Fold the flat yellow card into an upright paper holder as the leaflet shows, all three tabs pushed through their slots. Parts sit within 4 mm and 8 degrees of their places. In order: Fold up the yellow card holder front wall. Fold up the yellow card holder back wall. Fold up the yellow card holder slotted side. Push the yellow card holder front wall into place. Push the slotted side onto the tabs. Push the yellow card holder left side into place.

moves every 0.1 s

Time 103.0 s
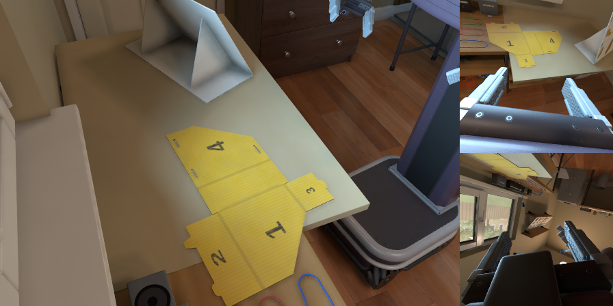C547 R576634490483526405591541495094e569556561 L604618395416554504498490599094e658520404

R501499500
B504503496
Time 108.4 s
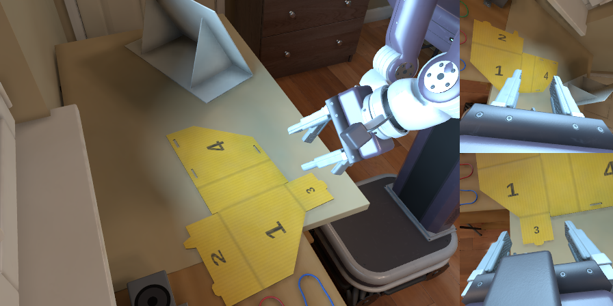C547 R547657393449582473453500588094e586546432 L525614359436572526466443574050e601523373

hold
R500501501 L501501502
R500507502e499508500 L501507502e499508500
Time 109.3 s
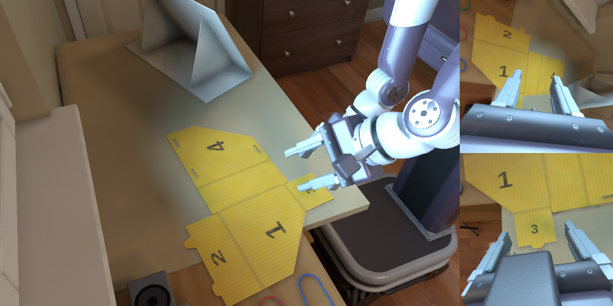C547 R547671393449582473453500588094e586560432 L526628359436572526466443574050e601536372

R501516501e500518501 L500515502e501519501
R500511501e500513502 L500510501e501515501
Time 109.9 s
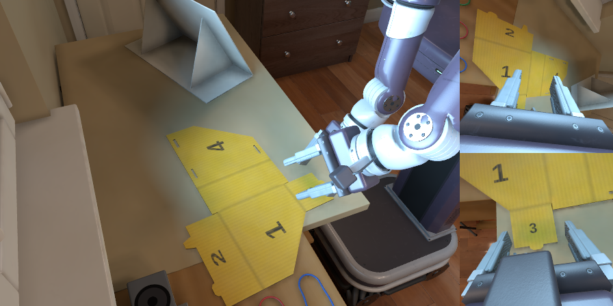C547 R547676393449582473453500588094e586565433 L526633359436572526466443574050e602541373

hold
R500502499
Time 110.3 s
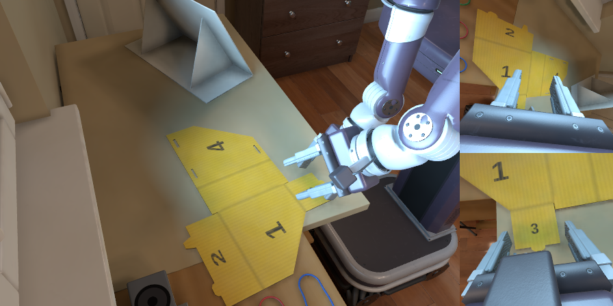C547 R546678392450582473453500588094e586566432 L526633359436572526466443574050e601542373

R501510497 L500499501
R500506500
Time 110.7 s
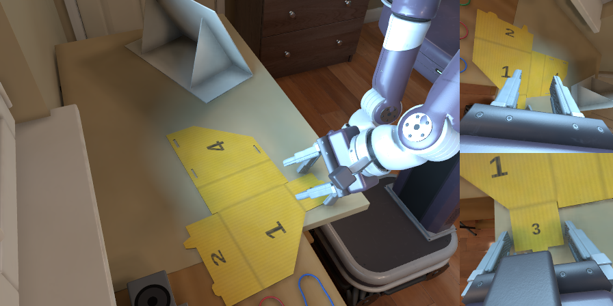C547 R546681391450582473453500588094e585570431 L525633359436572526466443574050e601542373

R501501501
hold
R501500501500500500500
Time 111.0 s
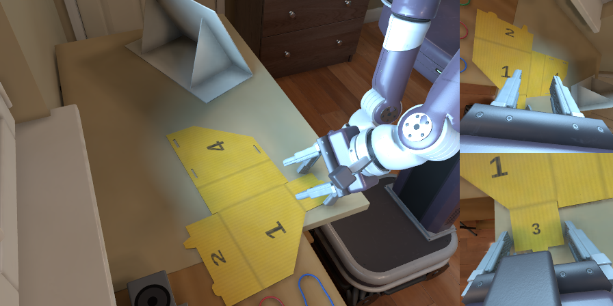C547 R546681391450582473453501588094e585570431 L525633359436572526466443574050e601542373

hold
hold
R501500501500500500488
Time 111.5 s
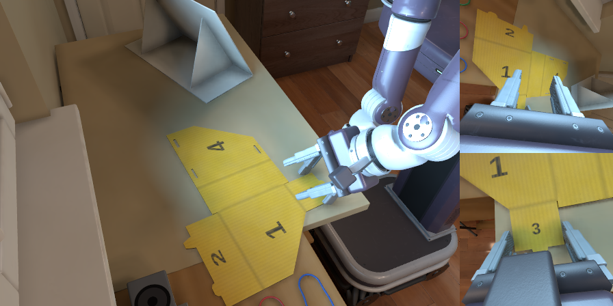C547 R547681391450582473453501588087e585570431 L525633359436572526466443574050e601542373

hold
R503500503
R511500506501501500494
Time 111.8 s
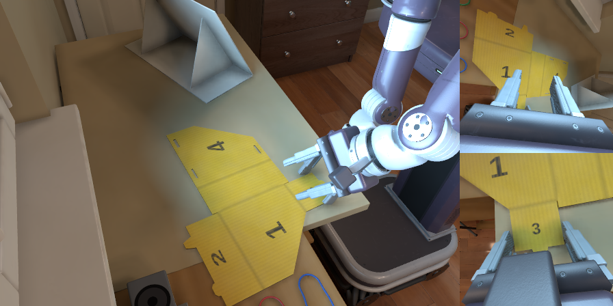C547 R547681391450582473453501588087e586570431 L525633359436572526466443574050e601542373

R521499510
R530499514500501500500
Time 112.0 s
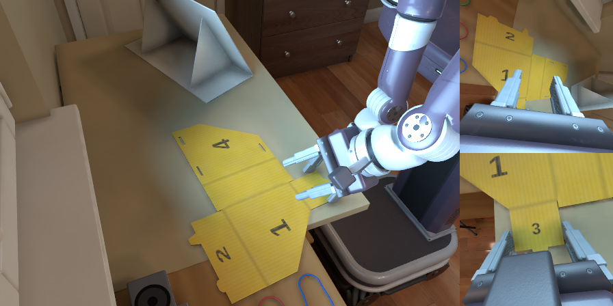C547 R551681393450582474454500589087e588569430 L525633359436572526466443574050e601542373

R536499517500502500500
R538499518
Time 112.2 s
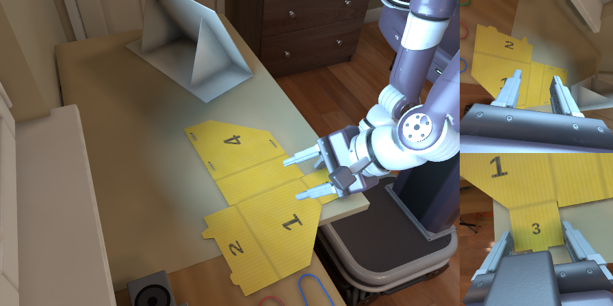C547 R559681396449582474455501590087e594568430 L526633359436572526466443574050e601542373

R535500516500502500500
R529500513500502500500
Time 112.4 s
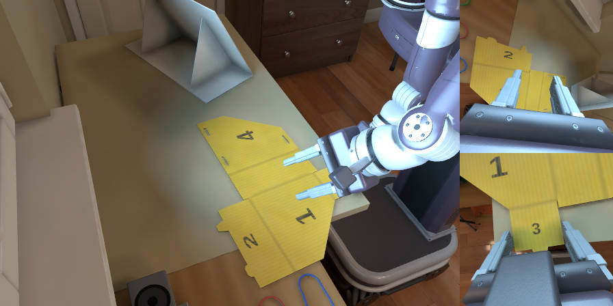C547 R566681400449582475457501590087e599567430 L526633359436572526466443574050e601542373

R520499510
R510499506
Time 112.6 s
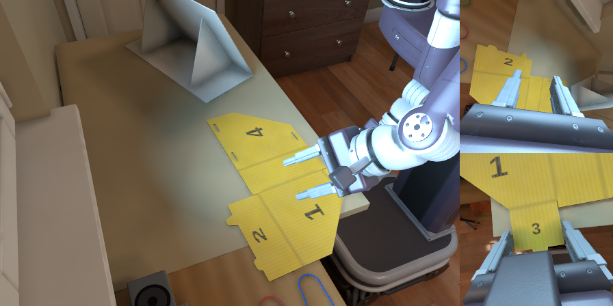C547 R571681402448582475458501591087e603567430 L526633359436572526466443574050e601542373

hold
hold
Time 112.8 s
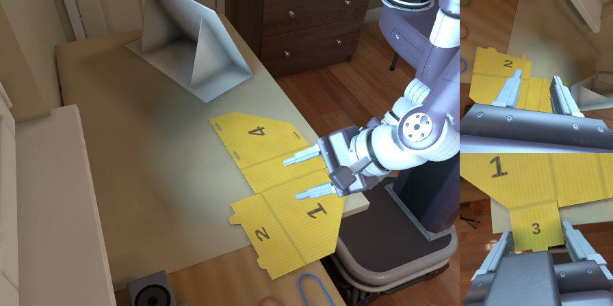C547 R572681402449582475458501591087e603566430 L525633359436572526466443574050e601542373

hold
hold
R501500501
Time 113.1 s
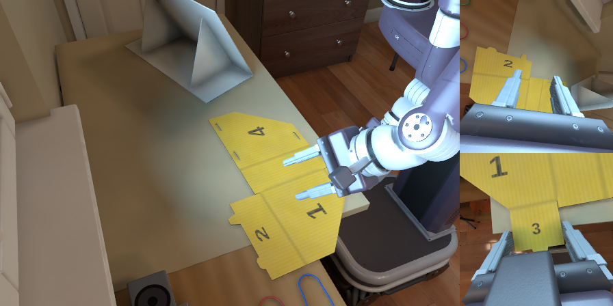C547 R572681402449582476458501591087e603566430 L525633359436572526466443574050e601542373

R502500500
hold
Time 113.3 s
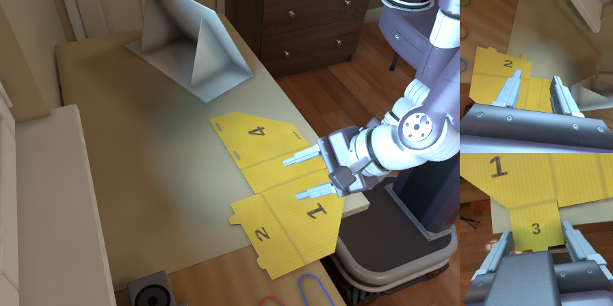C547 R572682402449582475458501591087e604567430 L525633359436572526466443574050e601542373

hold
hold
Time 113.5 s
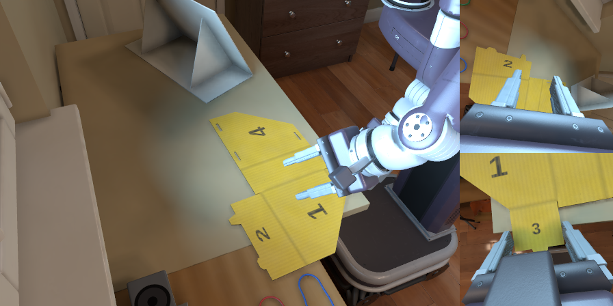C547 R572682402449582476458501591087e604567430 L525633359436572526466443574050e601542373

R500501501500500500510
R500502501
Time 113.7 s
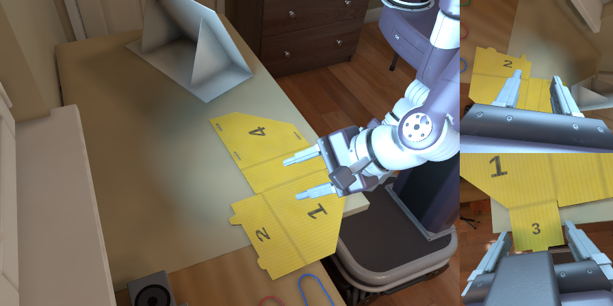C547 R572682402449582476458501591094e604567430 L525633359436572526466443574050e601542373

R500503501
R500503501
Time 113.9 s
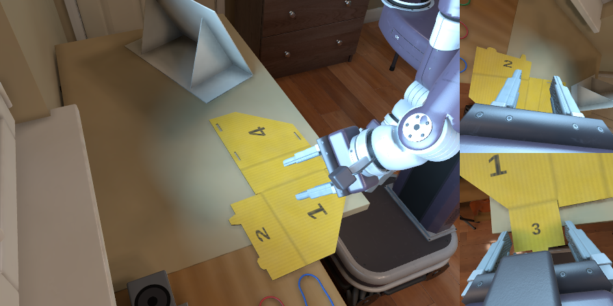C547 R572683402449582476458501591094e604568430 L525633359436572526466443574050e601542373

hold
R501500502
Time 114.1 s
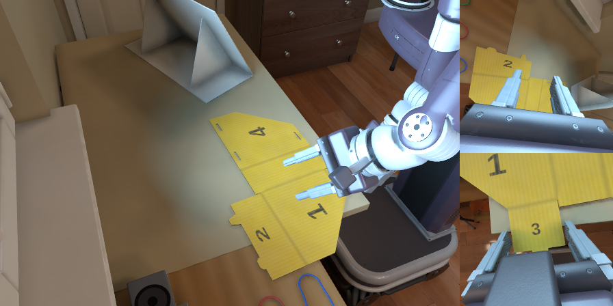C547 R572683402449582476458501591094e604568429 L525633359436572526466443574050e601542373

hold
hold
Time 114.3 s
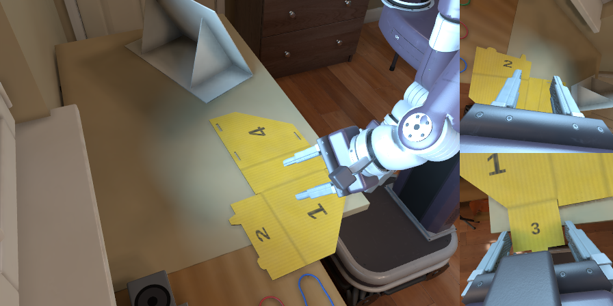C547 R572683402449582476458501591094e604568430 L525633359436572526466443574050e601542373

R500499501500500501487
hold
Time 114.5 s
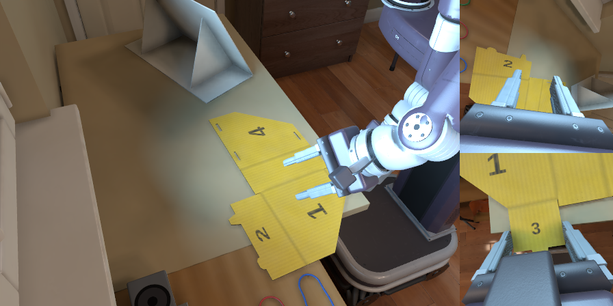C547 R572683402448582476458500591087e604568429 L525633359436572526466443574050e601542373

R501499501500500500500
hold
R500499501499500500494
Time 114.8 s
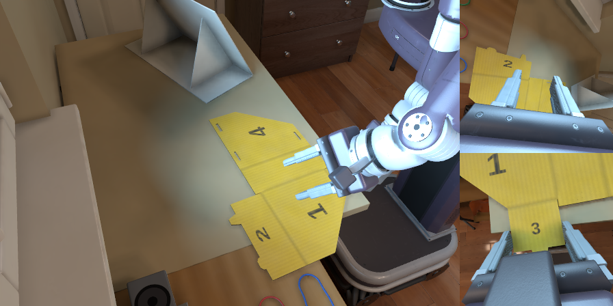C547 R572683402448582476458500591087e604568429 L525633359436572526466443574050e601542373

R500498500497500499500
R501496500493500497500
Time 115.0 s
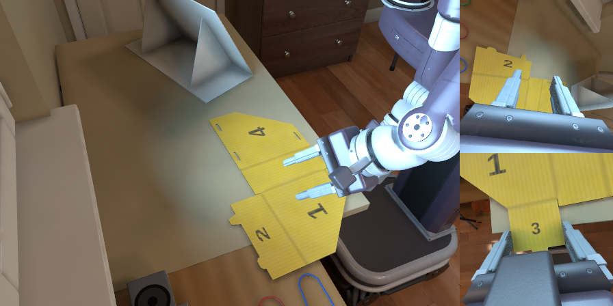C547 R572683402449582473458503591087e604568430 L525633359436572526466443574050e601542373

R501494501489500495500
R500492502485500493500
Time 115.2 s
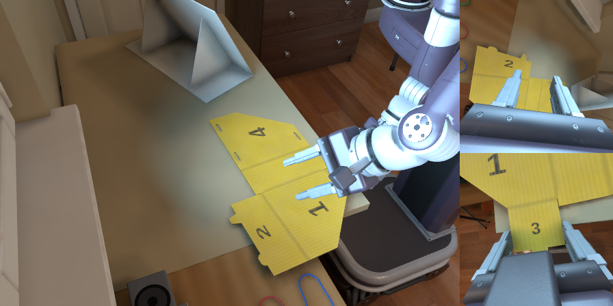C547 R572681402453581466458513590087e602567433 L525633359436572526466442574050e601542373

R500490502482500492500
R500490503480501491500
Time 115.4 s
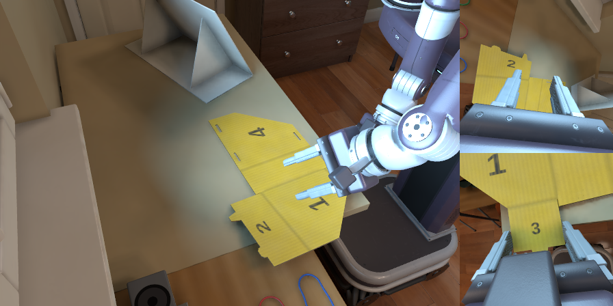C547 R572679402457578455459528587087e600566437 L525633359436572526466443574050e601542373

R500490504478501490500
R499490505478500489500
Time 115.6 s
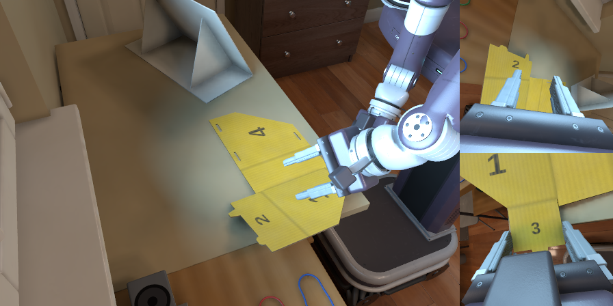C547 R572677403463573443462544581087e596566441 L525633359436572526466443574050e601542373

R499491505478500489500
R499491505478501489500
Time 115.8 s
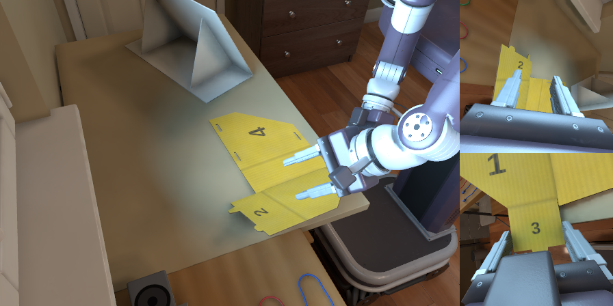C547 R571675404468566432465559573087e592568445 L525633359436572526466443574050e601542373

R499491505478501490500
R498492506480501491500 L499500502
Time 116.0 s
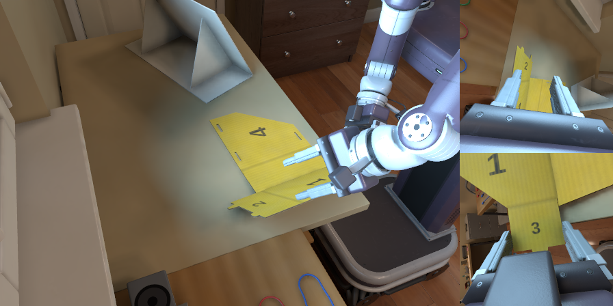C547 R571673405473557423470572563087e587571448 L525633359436572526466443574050e601542373

R498495506484500492500 L493507503
R498496505488500494500 L485515505
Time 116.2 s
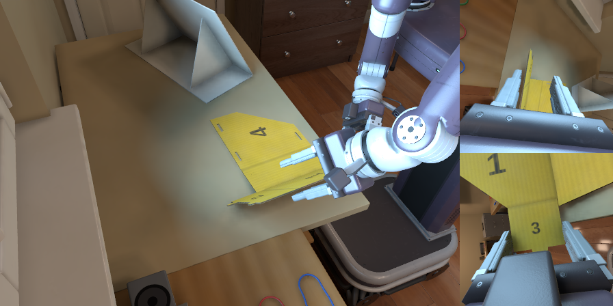C547 R570672406476550417474579555087e583575450 L523635359436572526466443574050e600543373

R499498503493501497500 L477522506
R500499501497501499500 L474524507500500500500
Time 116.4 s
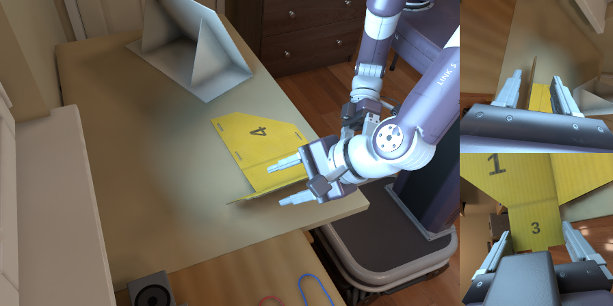C547 R570672406476547415476582552087e581577451 L518640361436572527466442574050e596547372

L477521507
L483515505
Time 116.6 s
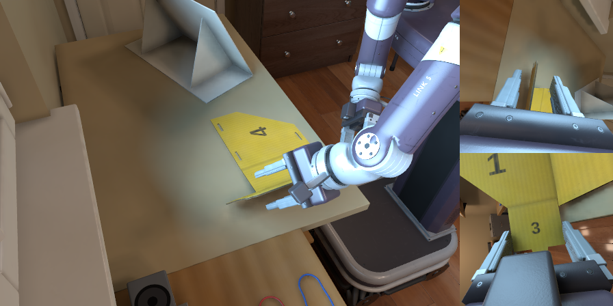C547 R570672406476547415476582552087e581577451 L513645362437572527466442574050e592553372

L491508503
hold
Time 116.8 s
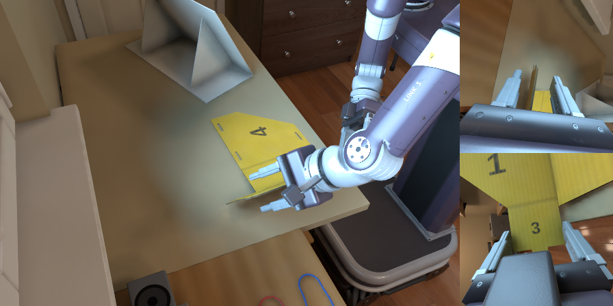C547 R570672406476547415476582552087e581577451 L511647362436572527466442574050e590555372

hold
hold
hold
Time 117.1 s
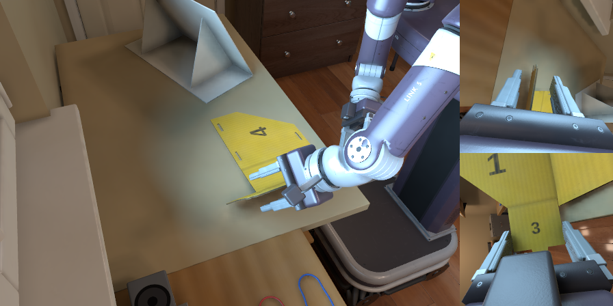C547 R570672406476547415476582552087e581577451 L511646362436572527466442574050e590555372

hold
L500499500
hold
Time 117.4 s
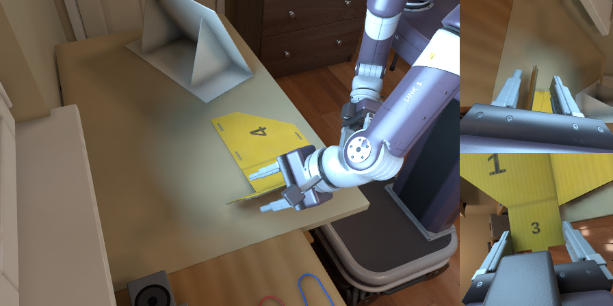C547 R570672406476547415476582552087e581577451 L511646362436572527466442574050e590555372

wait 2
L502500501500500500460
R501500500 L503502501501500500460
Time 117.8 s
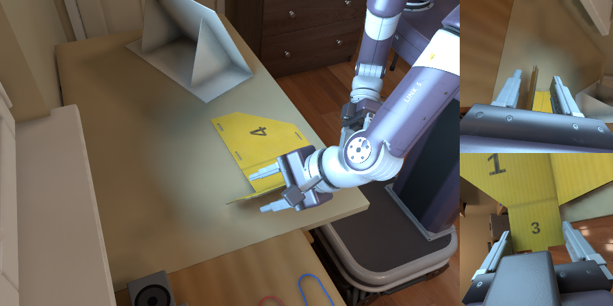C547 R570672406476547415476582552087e581577451 L512647362436572527466442574050e590555372

L502502501501500500460
L501500501500501501500
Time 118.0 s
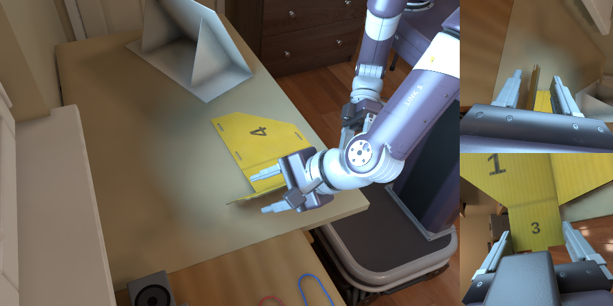C547 R570672406476547415476582552087e582577451 L512647362436572527466442574050e590556371

L499497504498507505500
L498493508495515510500
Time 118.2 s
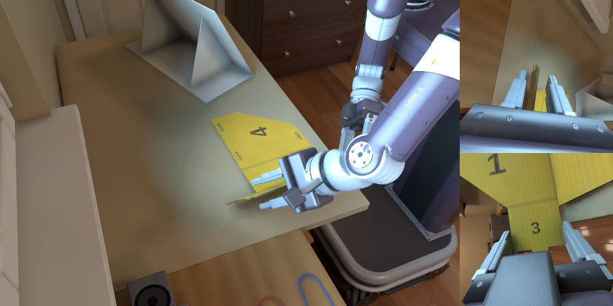C547 R570672406476547415476582552087e582577451 L512647362435570529471442576020e590556371

L499491511494522514480
L500490514493527517500
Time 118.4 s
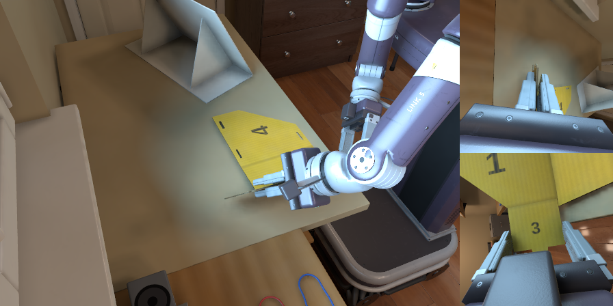C547 R570672406476547415476582552087e582577451 L511645365434566536488444582007e590558370

R501499501 L502489516492531521500
L505489518491534523500
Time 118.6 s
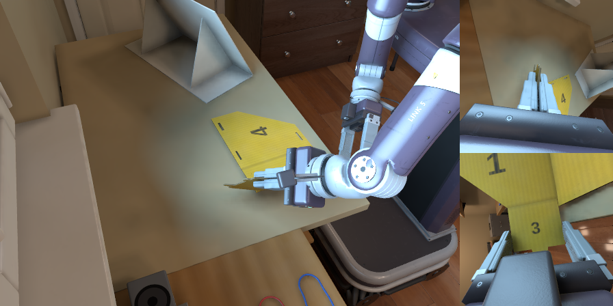C547 R570672406476548415476581553087e582577451 L511643368434559547514449585006e590560368

L508489518490537524500
L511490518490538525500
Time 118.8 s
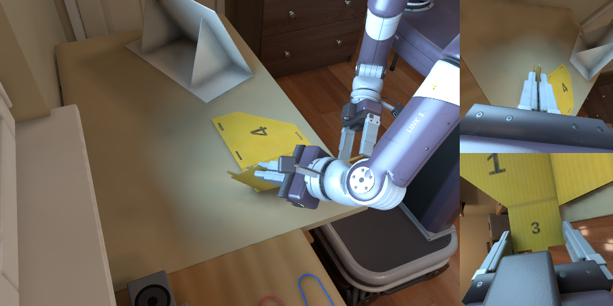C547 R570672406476548415476581553087e582577451 L513641372439552559544460581006e590564366

L514492517490538525500
L516494515490536525500
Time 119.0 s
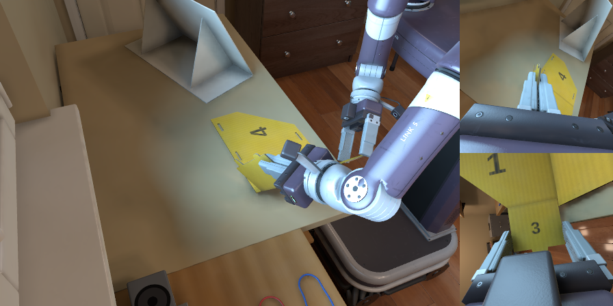C547 R570672406476548416476581553087e582577451 L515640375447548571570476568006e589568365

L516496511491534523500
R502498502499499499500 L516497509492531520500
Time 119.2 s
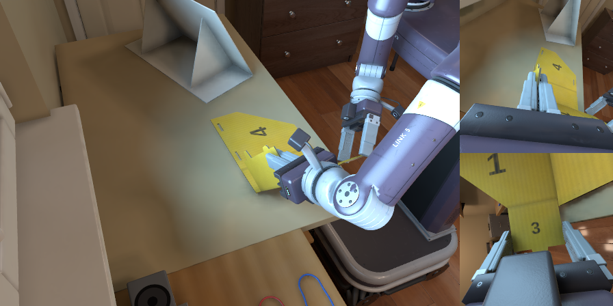C547 R570672406475548416476581553087e582576451 L519639378458545579587494550006e588571364

R501497503500494496500 L514498506493526517500
R501496506501489492500 L511499504495520513500
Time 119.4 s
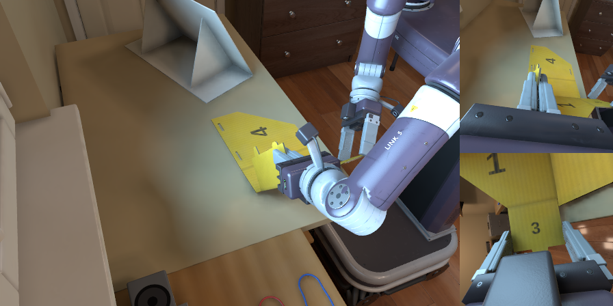C547 R570672406479550416476581554087e580575452 L522639379468545583594507532006e587574364

R499494508502484489500 L504499502498509506500
R498493509503481486500 L497498500501498498500
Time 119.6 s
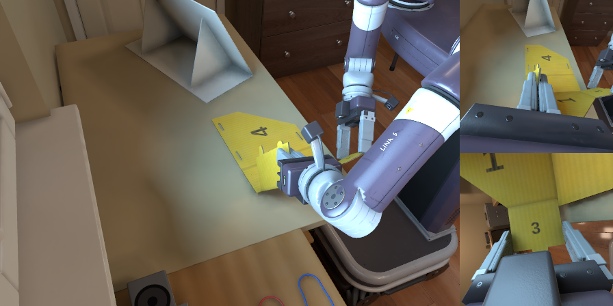C547 R569671407492553416476581553087e574572456 L523640379472545585596512525007e586575364

R496492509503478485500 L493497498503490494500
R494491509504476484500 L492497497504486491500
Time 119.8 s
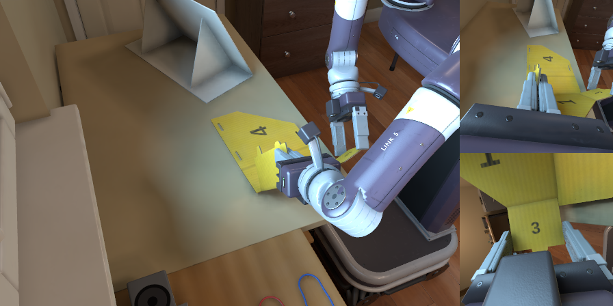C547 R568670409511556418476581553087e566569460 L522639379468545583594507532007e587574364

R492491508505474482500 L491498496505484490500
R490492507505474482500 L491499496505483489500
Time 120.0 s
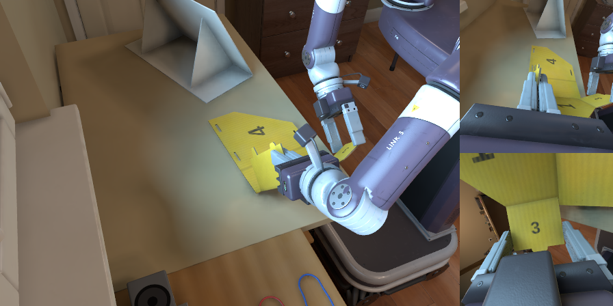C547 R566668411534558426476582553087e559567462 L520639378462545581590499543006e587573364

R487492506504478485500 L491500495506482487500
R485492504503484488500 L492500495506481487500
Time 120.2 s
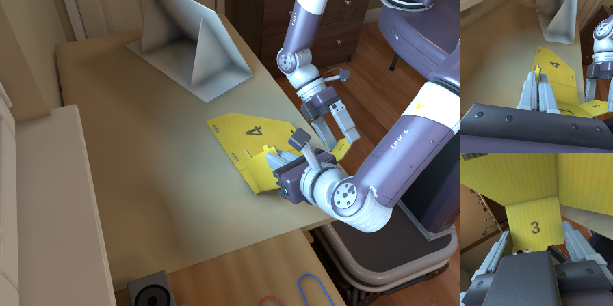C547 R564667412553556437476582552087e553569462 L517639377455545577583489555006e588571364

R484493501502490491500 L493501495506481487500
R483493498502494493500 L495502495506482487500
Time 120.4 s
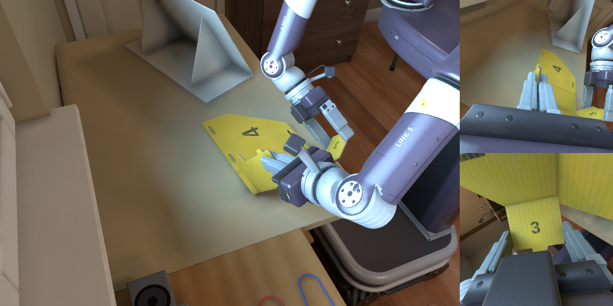C547 R561666413563554444475582552087e550572461 L515639375448546572574481565006e589569364

R482494496501497495500 L497504496505483487500
R482495494500499497500 L498504496505484488500
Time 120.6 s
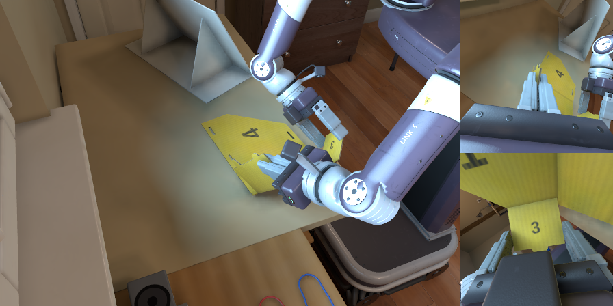C547 R557665413567553449475582552087e548575461 L514640373443548567563473573006e589567365

R484496493500500497500 L499504498504487489500
R486496492500500497500 L500503498504490491500
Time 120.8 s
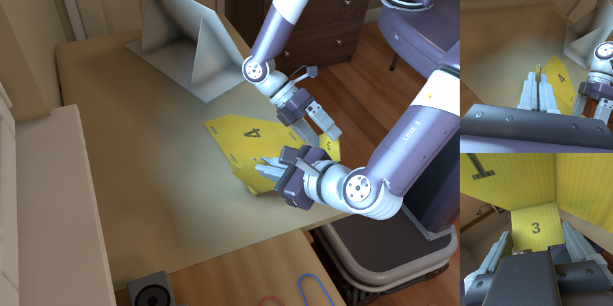C547 R554665412569553450476582552087e547577460 L513640372440550563553466577006e590566366

R489498493 L501502500502494495500
R492498493499501499500
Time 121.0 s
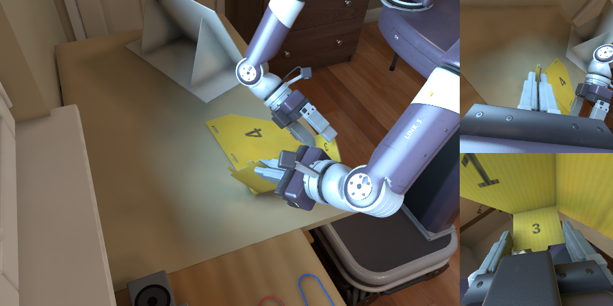C547 R551665411571552452476582553087e546579460 L512641371439550561548463579006e590565366

R496498495
L503500503501500498500
